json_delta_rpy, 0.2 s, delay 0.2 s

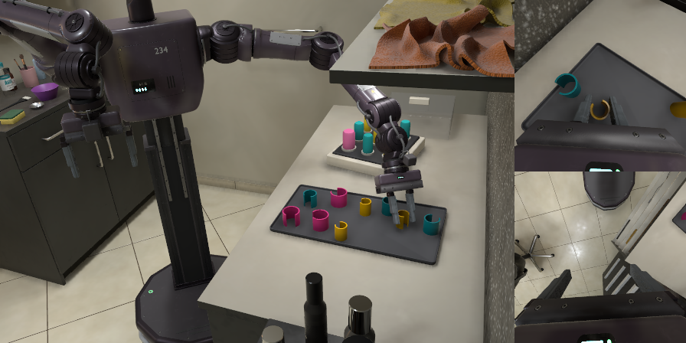R 539 -133 328, 0 0 -100, 0 100 0, 110. L 576 559 35, 57 -8 -82, -13 -99 0, 32. Base. Camera 1476 4 780, -85 17 -49, 24 97 -9

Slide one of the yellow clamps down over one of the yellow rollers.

{"left": {"position": {"x": -0.1, "y": -0.1, "z": 15.5}, "grip": 0.26}}
